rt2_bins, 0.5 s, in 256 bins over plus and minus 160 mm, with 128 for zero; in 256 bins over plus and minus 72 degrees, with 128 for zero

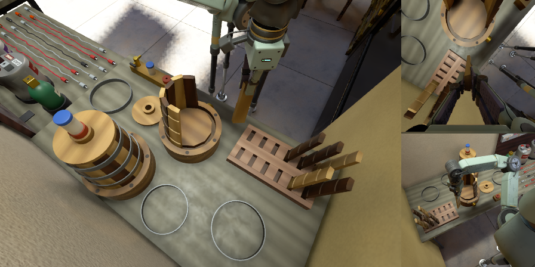R 568 122 269, 0 1 -100, -90 -44 -1, 11. Base. Camera 914 148 652, -41 -19 -89, -41 91 -1

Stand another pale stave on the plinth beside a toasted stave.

0 120 49 128 129 125 73 254 128 128 128
